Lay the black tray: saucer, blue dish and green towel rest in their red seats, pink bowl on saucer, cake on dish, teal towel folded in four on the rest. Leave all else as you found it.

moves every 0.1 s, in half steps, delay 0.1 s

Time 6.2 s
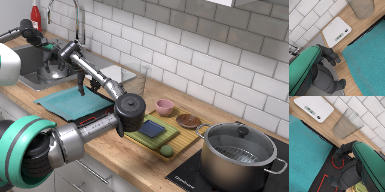C529 R459661551501600500564500577044t515517624i524576625m506576625r490540566l478539560e501637473 L415661593500600500429500430044t515483624i524424625m506424625r490460566l478461559e323646553

R499544516 L512550504
R499572523 L518578505500498500500e501526502
R499582527 L521590505500496500500e500528500
R499580523 L518586505e500528500
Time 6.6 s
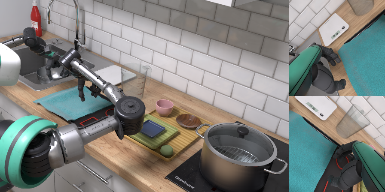C529 R459674555501600500564500577044t515517624i524576625m506576625r490540566l478539560e501642475 L418674594500600500430500429044t515483624i524424625m506424625r490460566l478461559e323651553

R499566513502502499500 L511572502
R499552506 L504556499
R498540501 L502544499
R499524498 L500526500
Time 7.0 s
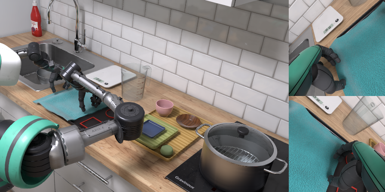C529 R459686557501600500565499576044t515517624i524576625m506576625r490540566l478539560e501647476 L420688594500600500430500429044t515483624i524424625m506424625r490460566l478461559e322656553

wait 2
R500500500
hold
R500502500 L500500500
R500504500 L500504500
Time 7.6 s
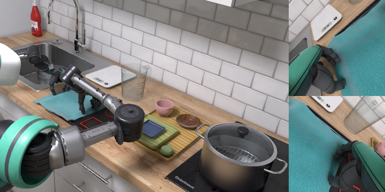C529 R459687557501600500565499576044t515517624i524576625m506576625r490540566l478539560e501648476 L420688594500600500430500429044t515483624i524424625m506424625r490460566l478461559e322656553

R500506500 L500506500
L500508500
R500506500 L500508500
Lt500500501m501499501
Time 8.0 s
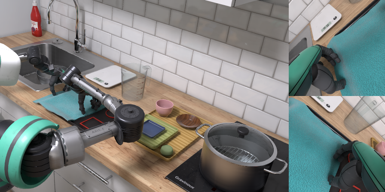C529 R459687557501600501565498576044t515517624i524576625m506576625r490540566l478539560e501648476 L420689594501600500430500428044t515483624i524424625m506424625r490460566l478461559e322657553

R500508500t500500501 L500508500
hold
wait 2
Rt500506500i500496501m500496501 Lt500495500i500505500m500505500
Ri500496500
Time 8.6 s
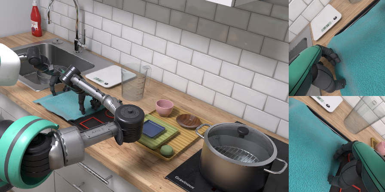C529 R459687557501600501565498576041t515519625i523576626m506574625r490540566l478539560e501648476 L420689594501600500430501428041t515481625i524425625m507426625r490460566l478461559e322657553

Ri500495500m500495500 Lt500494500m500505500
Rt500505500i500494500m500494500 Lt500495500i500505500m500505500
Rt500505500m500494500 Lt500495500i500505500m500505500
Rt500505500i500495500m500495500 Lt500495499i500505500m500505500
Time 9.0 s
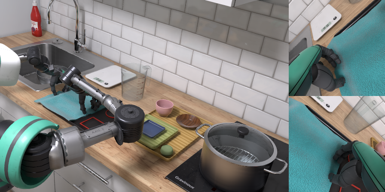C529 R459687557501600501565498576031t515524625i523571626m506569626r490540566l478539560e501648476 L420689594501600500430501428032t515477625i524430625m507431625r490460566l478461559e322657553

R498510501t500506500i501494500m500494500 Lt500494499i500505500m500505500
Rt500506500i501494500m500494500 Lt500494500i500505500m500505500
R498508501t500506500i501494500m500494500 Lt500496500i500505500m500505500
Rt500506500i500494500m500494500 Lt500496500i500505500m500505500
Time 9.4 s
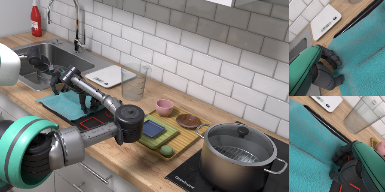C529 R459687557501600501565498576019t515530625i524566626m506562626r490540566l478539560e501648476 L420689594501600500430501429020t515471625i524435625m507437625r490460566l478461559e322657553

Rt500506500i500494500m500494500 Lt500495500i500505500m500505500
Rt500506499i500494499m500494499 Li500505500m500505500
Rt500507499i500494499m500494499 Lt500495500i500505500m500505500
Rt500507499i500494500m500494499 Lt500495500i500505500m500505500
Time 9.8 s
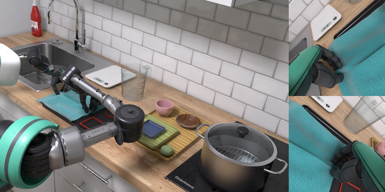C529 R459687557501600501565498576007t515535625i524559625m506556626r490540566l478539560e501648476 L420689594501600500430501428011t515467625i524441626m507442625r490460566l478461559e322657553

Rm500494499 Lt500494500i500506500m500505500
Rt500501499i500495500m500493499 Lt500493500i500506500m500506500
Rt500507498i500496499m500496498l501500499 Lt500498499i499507499m499507499
Rt501516495i499493497m499492496r500501498l501500498 Li499508499m499502499
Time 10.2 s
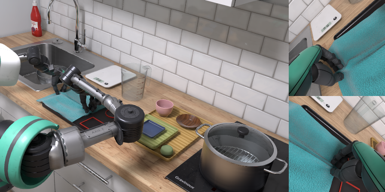C529 R459687557501600501565498576005t515535625i524556626m506554626r490540566l479539560e501648476 L420689594501600500430501429006t515467626i524446626m507446627r490460566l478461559e322657553

Rt502525491i498490495m499490494r500500497l501500497 L498508501i499508498
Rt502526490i497489495m499488493 L498508501t500495499i499505499m500503499
R500508500m499488494r500500497l501500497 Lt501487497i498505498m500506498r500500499
Rr500500497 Lt502479494i497506497m499510496r500500497l501500497
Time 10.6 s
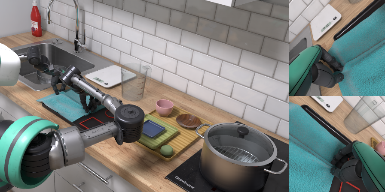C529 R459687557501600501565499576003t515537625i523555625m506555626r490540563l479539557e501648476 L420689594501600500430500428004t515467625i524449626m507447626r490460566l478461559e322657553

Rl501500498 L499508503500500500500t503474490i497510495m499512494
Rr500500497l500500498 Li497511495r500500497
Rl500500498 Lt503476491r500500497l501499497
Rr500501497l500500498
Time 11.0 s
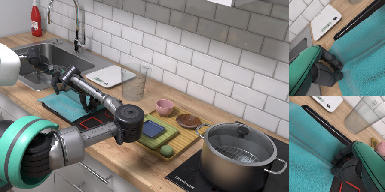C529 R459687557501600501565499576003t515538625i523555625m505555626r490540559l479539554e501648476 L420689594501600500430501428002t515464625i524448626m509447626r490460562l479461555e322657553

Rl500501498 Lr500500497
Rr500501498 Lr500500497l500500498
Rr500501498 Ll500500498
R504506502l500501499 L501506502r500499497l500500498
R510494508498498501500r500501499 L508492504497498499500l500499498
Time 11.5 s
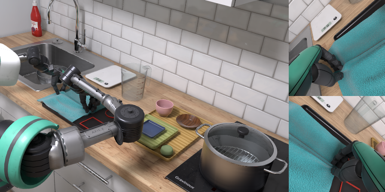C529 R459687557501600501565499576003t515538625i523555625m505555626r490541557l479540552e501648476 L420689594501600500430501428002t515464625i524448626m509447626r490460559l479460553e322657553

R521478517501496504500r499501499l500501499 L515472511496498498500i497512495
R532460526503494505500r499502499 L525448519495498496500r499499499
R539446532506494505500 L529432521494498495500l500499499
R538440535507496507500 L532428526494498492500r499499499
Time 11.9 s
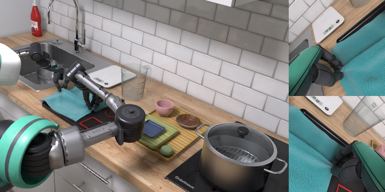C529 R464682561499600501562500578002t515538625i523555625m505555626r490543556l478541551e502646474 L424682597503600497431500428001t516464625i525449626m509447626r490459557l479459551e328654554

R539442536509496506500 L533432533496498491500r500499499
R540444541511498505500e499482498 L534438540497500488500
R538446542512500507500e499484498 L537440543497500488500
R535444541513500505500e495482503 L535442544497500485500r500499500
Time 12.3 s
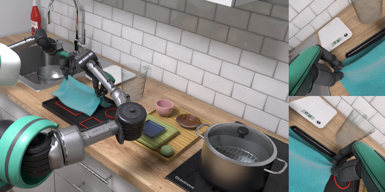C529 R472670569494600507561498579002t515538625i523555625m505555626r490543556l478542551e501643474 L431669603510599493431502427001t516464625i525449626m509447626r490458556l478458551e338649555

R533448538513500505500 L534444542497500485500
R527458530511500505500 L528456534499500488500
R519474521507500503500 L520470523500500493500
R511486512 L511484512499500496500
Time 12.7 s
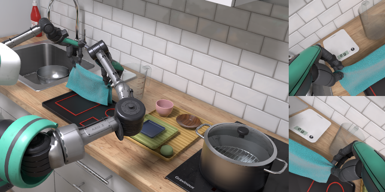C529 R478660576490598514561494579002t515538625i523555625m505555626r490543556l478542551e500641475 L438659611518598491432506427001t516464625i525449626m509447626r490457556l478458551e347645555

hold
L498498501
hold
hold
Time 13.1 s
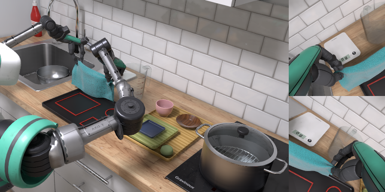C529 R479659577491598516561493579002t515538625i523555625m505555626r490543556l478542551e500641475 L438657612519598490432506427001t516464625i525449626m509447626r490457556l478458551e348644555

hold
L500500500
hold
hold
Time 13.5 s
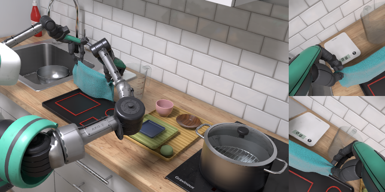C529 R479659577491598516561493579002t515538625i523555625m505555626r490543556l478542551e500641475 L438657612519598491432506427001t516464625i525449626m509447626r490457556l478458551e348645555

hold
R495518493505500497500 L495518493505500497500
R487536485512500492500 L488538486510500493500
R473546468514500488500 L471550469515500490500e413542504
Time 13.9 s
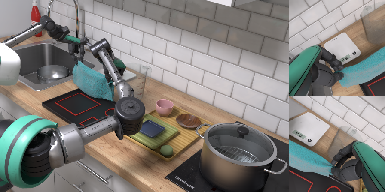C529 R478662576492598517561491579002t515538625i523555625m505555626r490543556l478542551e502643473 L438660612520598493432509427001t516464625i525449626m509447626r490457556l478458551e343648555

R458540453514500485500 L458542453517500489500
R451540442511500485500e517512472 L451542442515498490500
R448536441510500486500 L451540439516498492500
R452540443509502484500 L451542439517498493500
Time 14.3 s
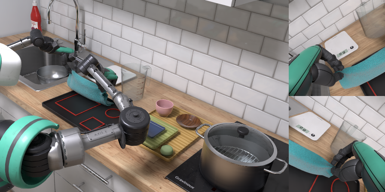C529 R469671566503596528559476577002t515538625i523556625m505555626r490543556l478542551e506646467 L429669602528596506434524429001t516464625i525449626m509447626r490457556l478458551e323655553

R453544445508502483500 L453544442515500494500
R454544447506502484500 L456544446515498494500
R453542449506502484500e495508511 L457544447517498496500
R460538455506504484500 L463538453515498497500m496513493
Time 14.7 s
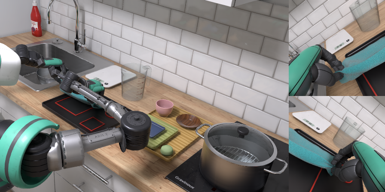C529 R460680556514593533557465575002t515539625i523556625m505555627r490543556l478542551e506649468 L420678591532593519437536431001t516464625i525448626m509447626r490457556l478458551e307660547

R468530464505504487500 L470532463513498498500
R474526472504502488500 L478526471511498498500
R480522477502502489500t502522491i499489496 L481522476511498498500
R487514485t502514494i500495497m501493495r500499502l500499501 L490514485t501485494i497505497m501505496r500501502l500501501
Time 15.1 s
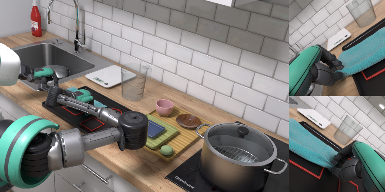C529 R455685549524590536555457572002t515539624i523556625m505556627r490543556l478542551e504651472 L415684585533590527438543434000t516463624i525448626m504448626r490457556l478458551e299662542

Rt500498498i500505499m501504497r500499503l500499503 L495506493t500500498i499492500m502492499r500504504l501501503
R499502498500500500500t499487500i500512500m501512499r500498508l501497506 Lt499511500i499483501m502484500r500502508l501502507
Rt499485500i500512500m500513499r500499505l501498507 Lt499514501i500483500m502484500r500501507l500501505
R500500500t499485501m500511500l501499505 Lt499513501i499488499m501487500r500500505l500501503
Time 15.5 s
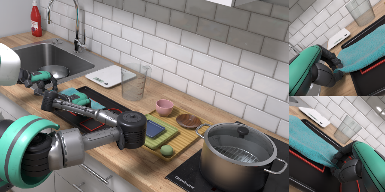C529 R454686549525590536555457572021t515530624i524566625m506565625r490541562l478539557e503651472 L414684584533590528439543434021t515470624i524434626m506435625r490460563l479460556e298662541

Rt500494500i500503500m500504500r500500502 Lt500506500i499496499m500496500l500500502
Rt500495501r500500502l500500501 Lt500501500i499500500r500500502
hold
Rt500496501m500499500r500500502 Li500501500m500501500l500500502
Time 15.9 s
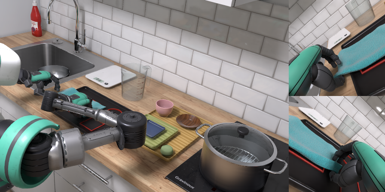C529 R454686549524590536555457572028t515526624i524569625m506569625r490541566l478539559e503651472 L414684584533590528439543434029t515475624i523431625m506431625r490460566l478461560e299662541

hold
Rt500495501
Rr500499501
hold
R499502498498500501500t500488501i500506500m500506500 L499498498499500503500t500506500i500495500m500494500
R495500496492500503500t500482500i500510500m500510500 L495498496496498508500t500510500i500490500m500490500
R493500493489500505500t500480500 L493496493492498510500
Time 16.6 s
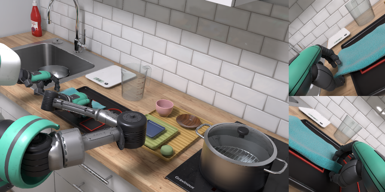C529 R454685548524591534555458572036t515523624i524574625m506574625r490540566l478539559e503651472 L414684584531591528438541433038t515480625i523427625m506426625r490460566l478461560e299662542

R492500491489500505500t500481500 L492496491492498510500
R493502490489502505500t500485500 L494496492492500510500
R492502491487502506500t500487500 L494496492492500510500
R493502493487500506500 L494496492491500511500
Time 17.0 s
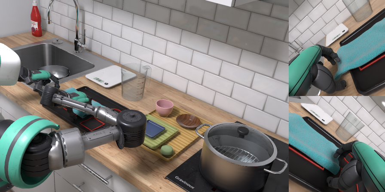C529 R452685546520594527557466575054t515511624i524579625m506579625r490540566l478539559e503651473 L412684582524594523436533431049t515485624i523421625m506421625r490460566l478461560e300660543

R493500493487500506500 L493494490491500511500
R494496492489500505500t499496500e498490504 L493488490491500511500
R494486492489502505500t499500500 L493474493491500511500e511480509
R500470493488500508500t500506500 L495464493491504511500t500499500i500502500m500501500
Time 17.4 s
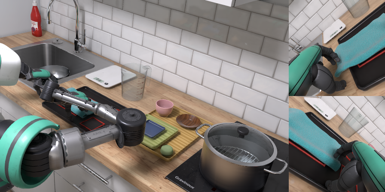C529 R451684545516597519559475577060t515504624i524579625m506579625r490540566l478539559e502649474 L410682580517597516433523429049t515485624i523421625m506421625r490460566l478461560e302658545

R513454494488500508500t500509500 L501454494491510511500
R539462493490500507500t500506500i500495500m500495500 L510462493492520510500
R574478495495498503500t500509500 L519472496497530507500m500501500
R599494496497496502500t500512500i500495500m500495500 L522482497499538506500
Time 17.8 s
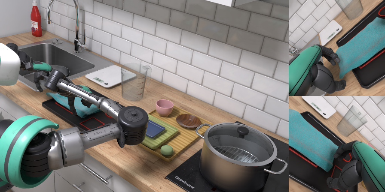C529 R458677543512599513559483579048t515513624i524576625m506575625r490540566l478539559e506647468 L412674579512599510424516437047t515484624i523423625m506422625r490460566l478461560e306655547

R612500494498496501500t500512500i500495500m500495500 L523484499501540504500
R612500494t500504500i500495500m500495500e532504405 L523484499501540504500
R613500495501496502500t500503500 L522486497501540504500
R611500497i500499500m500499500 L522484497501540504500
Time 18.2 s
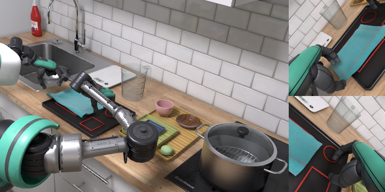C529 R483677542510599512557485581032t515522624i524570625m506570625r490540566l478539559e512648449 L417671578511599506407512465047t515484624i523423625m506423625r490460566l478461560e311655549

R612502494500496500500t501509498i499496499m500496499r500501498l501501499 L522486497501540504500
R612502494t500499500i499500500m500499500r500501500l501500500 L523486499499538506500
R613500495500496500500t500506499i500496499m500496499r500500499l501500500 L523484499499538506500
R611500497t499497501i501501501m500502501r500500501l500500501 L523484499501540504500
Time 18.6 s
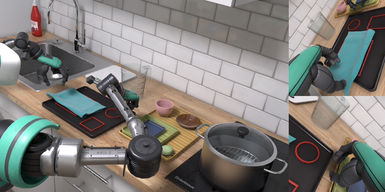C529 R503678541510599511555485582027t515526624i523568625m506568625r490541566l479539559e513650436 L421668577509600504401509488047t515484624i523423625m506423625r490460566l478461560e319655552

R610500495500496500500 L523484499501540504500
R610502495t500497501i500502501 L522486497499540506500e550488512
R612500494500498500500m500501500 L522484497499540506500e551484511
R612500494500498500500e500494493 L523484499501540504500
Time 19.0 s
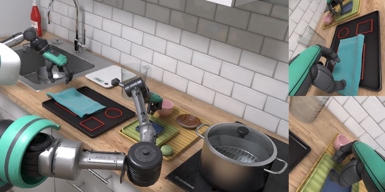C529 R528678539509599511553486584030t515524624i524569626m506569625r490541566l479539560e513651431 L426665577506600501402505520047t515484624i523423625m506423625r490460566l478461560e329653555

R613500495500496500500 L525486498501540504500
R609498496500496500500 L525484498501538504500
R603502495 L522486497499538506500
R589500495500498500500 L522484497499538506500
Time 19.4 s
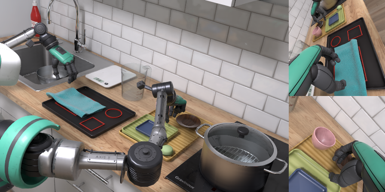C529 R547678539508599510551487585030t515524625i524569626m506569625r490541566l479539560e513650432 L430662576503600500410503543047t515484624i523423625m506423625r490460566l478461560e341650555

R568500497 L522486497499538506500
R540500499 L521486498501532504500
L513490498501524502500
R502498499 L506494498501516502500
